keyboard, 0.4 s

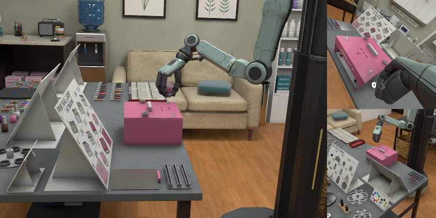R 44 426 1778, -1 100 1, -88 0 -47, 20, tips 20 36 149, 28 75 150, 5 75 151, -16 69 145. Base. Camera 577, 1 27 96, 100 -4 0

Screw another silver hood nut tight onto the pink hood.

> d5 r23 s90 q8 x15 middle 0 -1 -1
